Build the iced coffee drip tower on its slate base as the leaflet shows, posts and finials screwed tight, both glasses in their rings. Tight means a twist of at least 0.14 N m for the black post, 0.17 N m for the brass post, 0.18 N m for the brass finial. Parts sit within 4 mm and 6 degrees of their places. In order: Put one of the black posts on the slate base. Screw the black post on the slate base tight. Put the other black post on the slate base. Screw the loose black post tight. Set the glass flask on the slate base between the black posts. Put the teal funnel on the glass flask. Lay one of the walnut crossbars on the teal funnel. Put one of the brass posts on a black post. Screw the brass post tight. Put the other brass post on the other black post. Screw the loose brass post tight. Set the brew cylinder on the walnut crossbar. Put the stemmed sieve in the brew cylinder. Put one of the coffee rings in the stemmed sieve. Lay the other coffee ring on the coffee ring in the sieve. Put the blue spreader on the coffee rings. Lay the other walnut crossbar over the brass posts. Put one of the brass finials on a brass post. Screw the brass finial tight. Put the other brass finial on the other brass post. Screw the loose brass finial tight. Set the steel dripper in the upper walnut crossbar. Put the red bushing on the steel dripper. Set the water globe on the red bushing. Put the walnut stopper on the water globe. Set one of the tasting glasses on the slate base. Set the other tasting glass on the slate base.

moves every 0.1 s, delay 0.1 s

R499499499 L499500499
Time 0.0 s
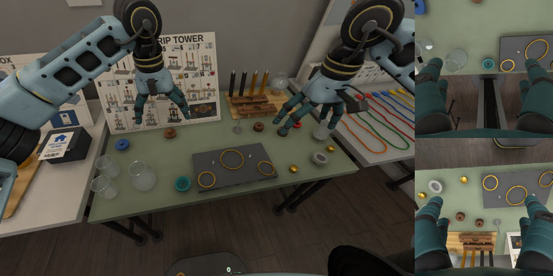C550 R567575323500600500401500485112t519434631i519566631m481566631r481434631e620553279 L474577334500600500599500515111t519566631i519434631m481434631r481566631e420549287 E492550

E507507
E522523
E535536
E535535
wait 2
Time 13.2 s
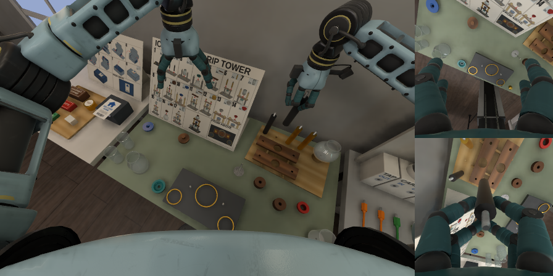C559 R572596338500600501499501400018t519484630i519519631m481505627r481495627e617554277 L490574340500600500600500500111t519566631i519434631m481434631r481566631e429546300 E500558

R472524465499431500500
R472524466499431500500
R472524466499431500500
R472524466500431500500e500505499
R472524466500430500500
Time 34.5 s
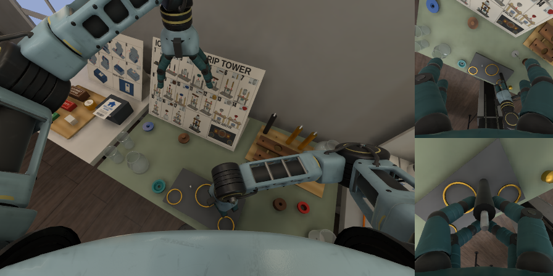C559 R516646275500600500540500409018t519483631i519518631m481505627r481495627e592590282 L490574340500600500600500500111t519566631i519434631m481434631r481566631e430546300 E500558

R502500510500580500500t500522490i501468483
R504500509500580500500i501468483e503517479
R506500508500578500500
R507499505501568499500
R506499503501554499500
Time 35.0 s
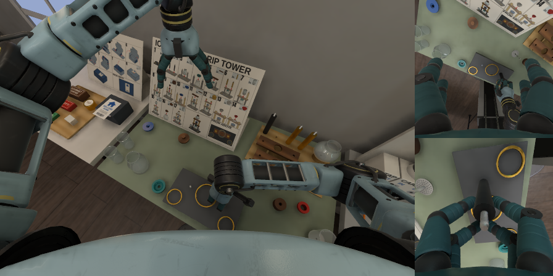C559 R517646280500600500436500423018t519483631i519518631m481505627r481495627e593598274 L490574339500600500600500500111t519566631i519434631m481434631r481566631e430546300 E500558

R504499500501534500500
R502499499500518500500
hold
hold
hold
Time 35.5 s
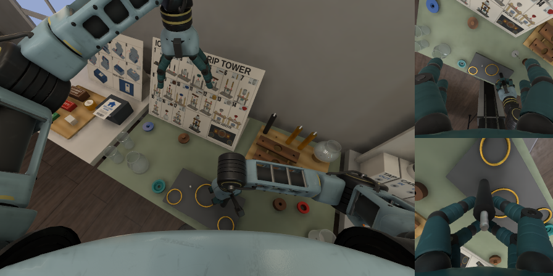C559 R519646281500600500407500463018t518483631i519518631m481505627r481495627e593602269 L490574340500600500600500500111t519566631i519434631m481434631r481566631e430546300 E500558

R499499498500499500500
R499499498500498500500t500511496i501483493m500491495r500509495
R499499498500497500500t500499500i500499500m500499500r500499500
R497499497500489500500t500498500i500502500m500502500r500498500
R496500496500476500500t500496500i500504500m500504500r500496500
R494500495500458500500t500494500i500506500m500510502r500490502
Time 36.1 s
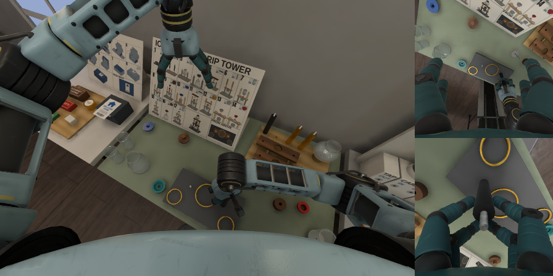C559 R519646281500600500409500458023t518480631i519520631m481507627r481492627e593601270 L490574340500600500600500500111t519566631i519434631m481434631r481566631e430546301 E500558

R493500493500441500500t500494500i500505500m500512503r500488503
R492499491500429500500t500497500i500502500m500512503r500488503
R494499488500423500500t500501500m500509502r500492502
R496499487499421500500t500501500r500495501
R500499486499420500500t500501500r500497501
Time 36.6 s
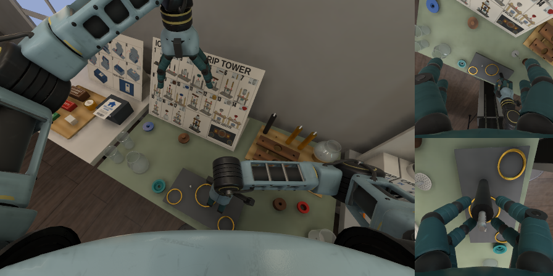C559 R516646278500600501473501404032t518476631i519524631m481521630r481479630e592595278 L490574340500600500600500500111t519566631i519434631m481434631r481566631e430546301 E500558

R503500487499420500500m500502501
R505500488499420500500e503474520
R508500489499421500500m500501500r500499500e503473519
R510499491499421500500
R511499493499421500500
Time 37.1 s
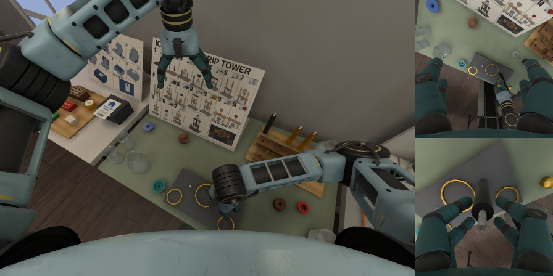C559 R517646273500600500574500433032t518476631i519524631m481523631r481477631e592585286 L490574340500600500600500500111t519566631i519434631m481434631r481566631e430546301 E500558

R512499496500420500500
R512499499500420500500
R513500501500420500500
R512500504499420500500
R511500506499420500500
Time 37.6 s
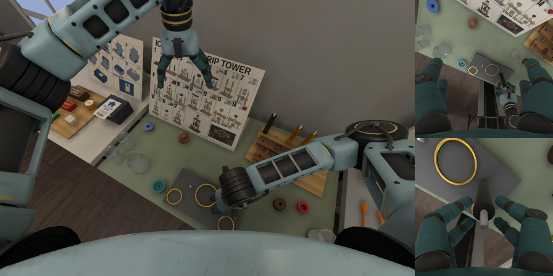C559 R522646272500600500593500537032t518476631i519524631m481523631r481476631e594574291 L490574340500600500600500500111t519566631i519434631m481434631r481566631e430546301 E500558

R508499509499420500500e498466512
R506499510500420500500e494467512
R503499511500420500500e490466513
R501499512500420500500e489470511
R499499511500426500500e487473510
